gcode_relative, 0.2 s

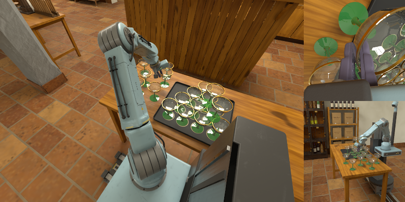R 266 -528 144, -29 -25 -92, -71 -60 38, 7. Base. Camera -23 117 706, 31 -57 -76, -88 -48 0

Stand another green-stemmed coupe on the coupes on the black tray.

G91 G1 X-35.3 Y1.0 Z27.6 A-0.2 B0.3 C0.1 S0.4
